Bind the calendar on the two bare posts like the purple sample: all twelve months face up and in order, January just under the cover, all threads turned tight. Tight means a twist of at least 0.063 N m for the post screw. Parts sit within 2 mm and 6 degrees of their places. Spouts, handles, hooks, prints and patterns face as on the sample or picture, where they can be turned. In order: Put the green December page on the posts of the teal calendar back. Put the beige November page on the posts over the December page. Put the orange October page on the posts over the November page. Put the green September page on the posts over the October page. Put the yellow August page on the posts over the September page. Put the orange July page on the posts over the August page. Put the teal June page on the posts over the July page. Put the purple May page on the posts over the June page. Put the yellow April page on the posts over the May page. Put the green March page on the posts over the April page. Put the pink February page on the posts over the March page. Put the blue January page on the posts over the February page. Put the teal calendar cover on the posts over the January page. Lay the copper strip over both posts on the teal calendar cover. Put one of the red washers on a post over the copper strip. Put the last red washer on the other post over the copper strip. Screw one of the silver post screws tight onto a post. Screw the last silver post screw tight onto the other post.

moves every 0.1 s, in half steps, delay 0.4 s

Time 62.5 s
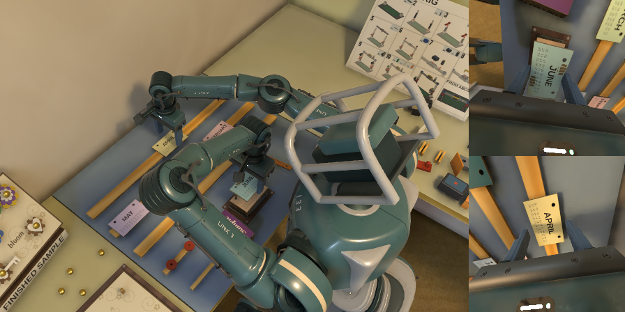C553 R456758465501600500420501560067e530703457 L516747413500600500421500561059e474666357

hold
L498520501
L498540501
L500546500
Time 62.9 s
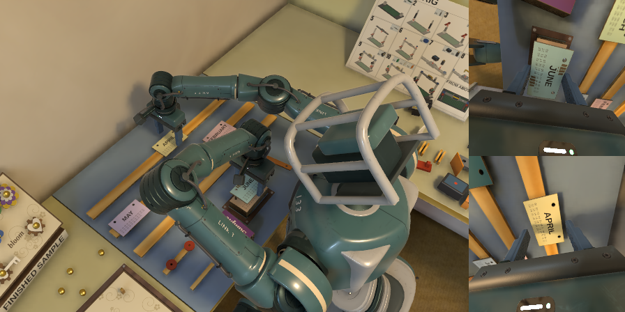C553 R456758465501600500420501561067e530703457 L516750413500600500421500561059e474666358

L500538500
L502522499
hold
L500500500
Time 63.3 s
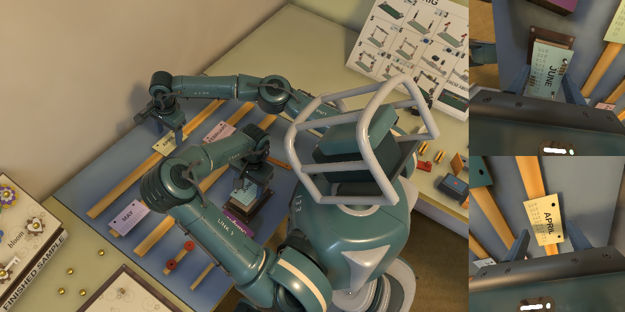C553 R456759465501600500420501561067e530703457 L516755413500600500421501561059e474668359

hold
L498500501500500500509
L500500500
hold
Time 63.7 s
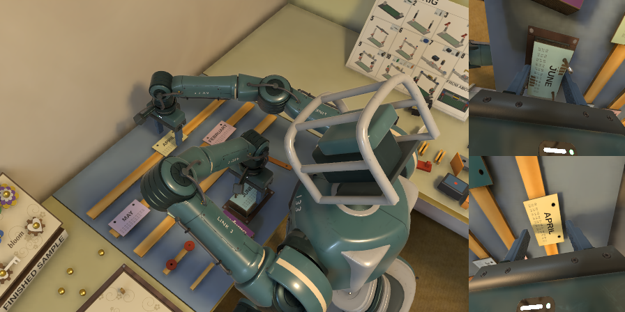C553 R456758465501600500420501561067e530703457 L516759413500600500421501561059e473670362

hold
L497496500
L490484497
L476472495
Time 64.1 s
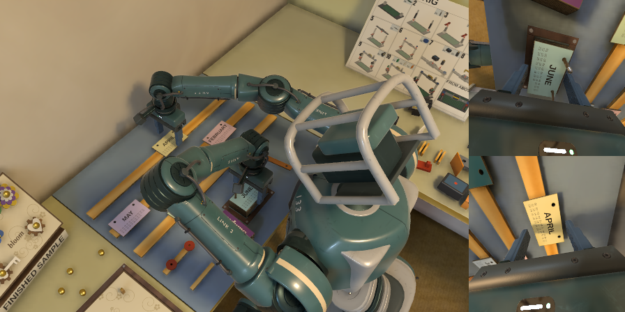C553 R456759465501600500420501561067e530703457 L516759413500600500421501561068e473670362

L446476488
L417486483
L403496481e465512436
L400500480
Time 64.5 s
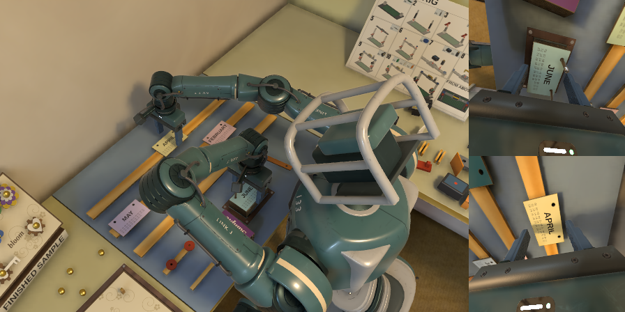C553 R456759465501600500420501561067e530703457 L514757413500600500421500561068e473670360

L399502479
L400504477
L400504477
L399504479
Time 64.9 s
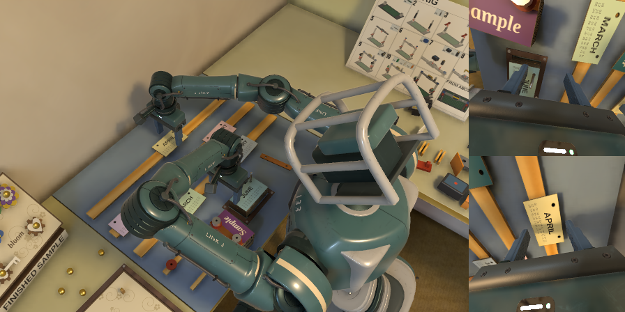C553 R456758465501600500420501560067e530703457 L497754409501600500421501561068e466671349

L399504479e488518461
L400504480
L402502479
L402504479
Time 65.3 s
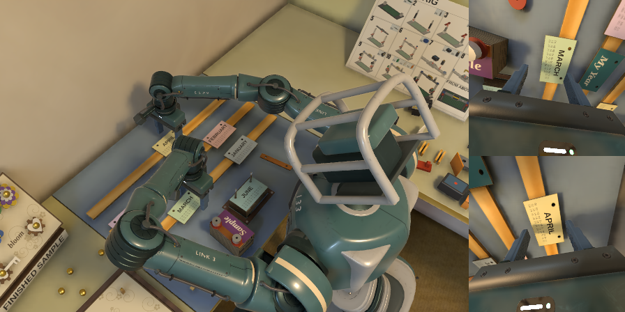C553 R456759465501600500420501561067e530703457 L475755405501600500421501561068e460676336

L404508479500498503500
L408510481
L429514486
L454516489500500500500
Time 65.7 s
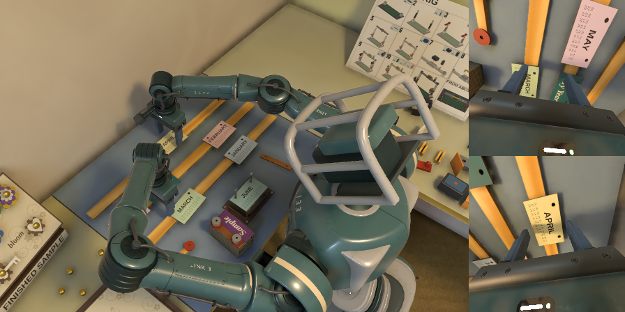C553 R456758465501600500420501561067e530703457 L453756400501600500421501561068e457681328

L478510494
L494504499
hold
L501500502
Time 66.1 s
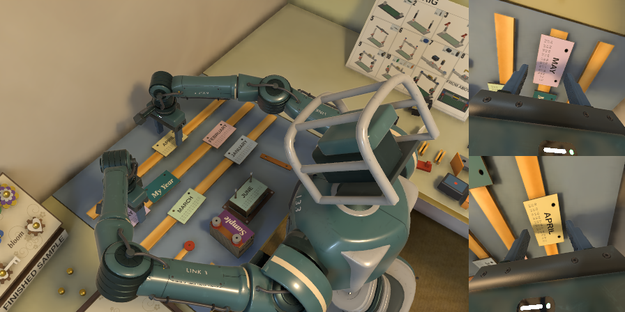C553 R456759465501600500420501561067e530703457 L436759396501600500420501560068e455686326

L500504500
L501520502e499500506
L503536500
L503528500
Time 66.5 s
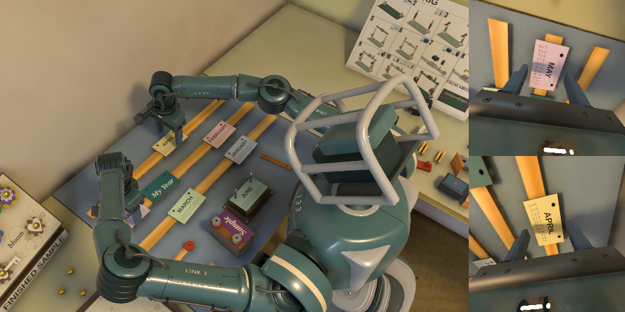C553 R456758465501600500420501561067e530703457 L434760396501600500420501560068e455688326

L500510500
hold
hold
L500500500500500500491
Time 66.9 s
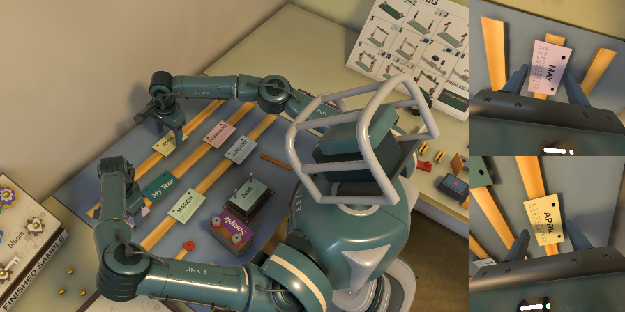C553 R456759465501600500420501561067e530703457 L435764396501600500420501560068e454688327

hold
hold
hold
hold
hold
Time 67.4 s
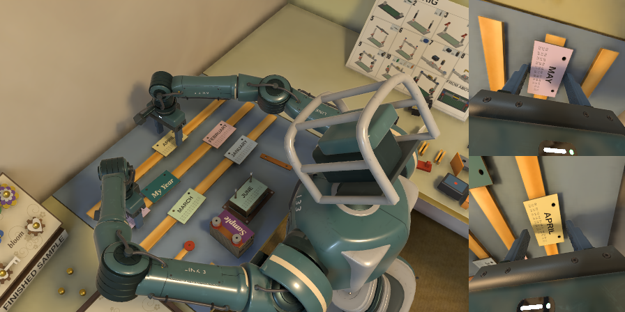C553 R456759465501600500420501561067e530703457 L435765396500600500420500560064e454689327

L500500500500500500496
hold
hold
hold
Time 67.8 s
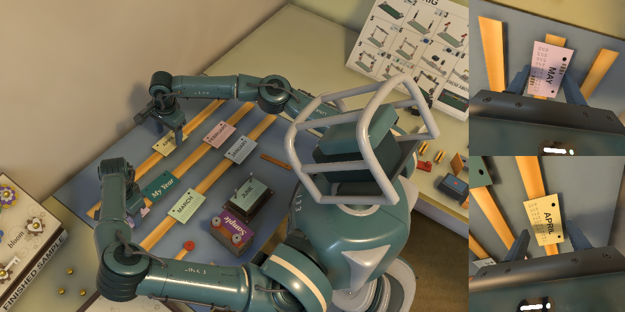C553 R456759465501600500420501561067e530703457 L435765396500600500420500560060e454689327

hold
hold
L500496500
L507480502
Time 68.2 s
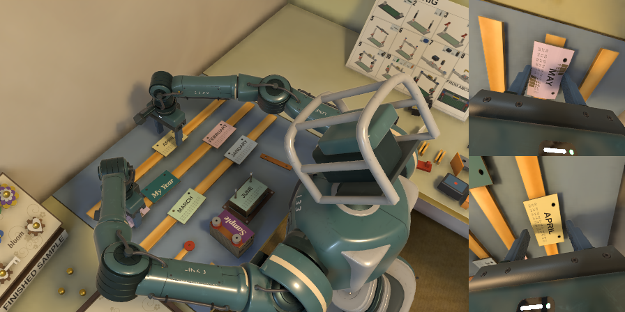C553 R456759465501600500420501561067e530703457 L435765396500600500420500560056e454689327

L518462504
L550454510
L579454515
L596464521
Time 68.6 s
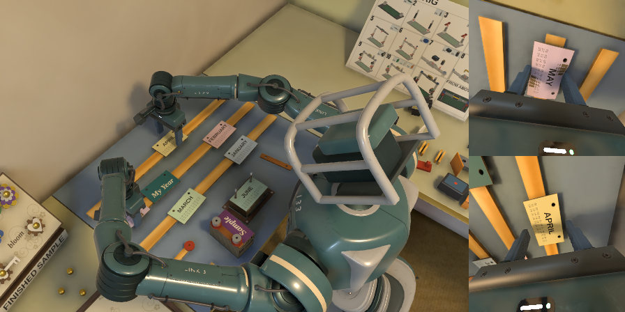C553 R456759465501600500420501561067e530703457 L435765396500600500420501560056e454689327

L601472521e516466518
L604478522e516466525
L605478523e517468530
L605480523e518468534
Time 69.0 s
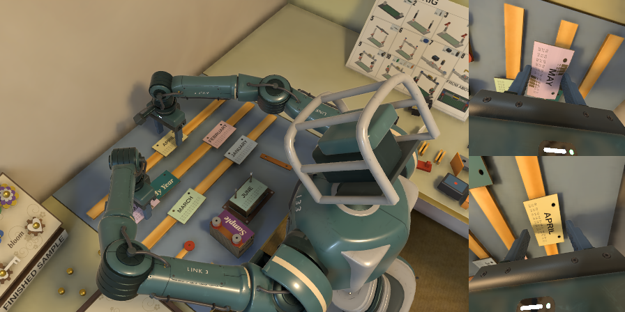C553 R456759465501600500420501561067e530703457 L445756398500600500420500560056e456684326

L604480522e522468539
L601478521e524470542
L602480523e528470547
L602482523e531470552
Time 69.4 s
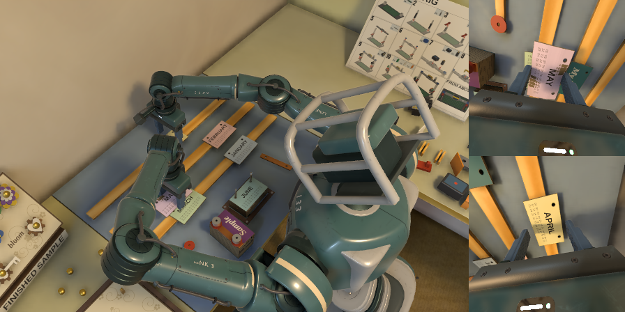C553 R456758465501600500420501561067e530703457 L467750403500600500420500560056e460676331

L604482522e535470554
L603488520e539474556
L596500521e540480557
L566518515
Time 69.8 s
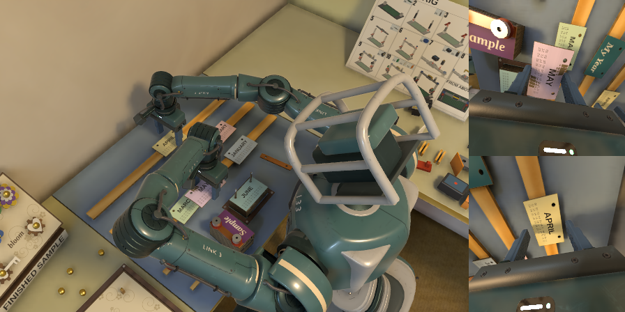C553 R456759465501600500420501561067e530703457 L489746408500600500420500560056e465669340

L534530509
L512528503
L503520500
L500516500
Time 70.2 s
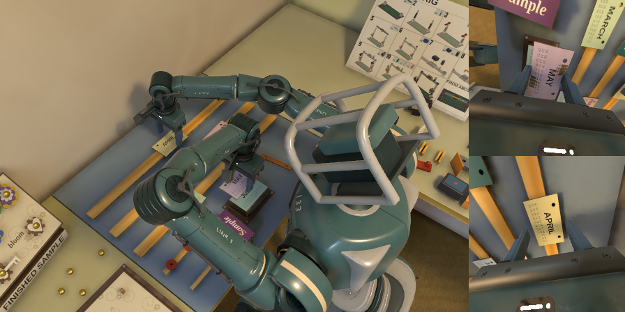C553 R456759465501600500420501561067e530703457 L511743412500600499420500560056e474663353

L500514500
hold
hold
hold
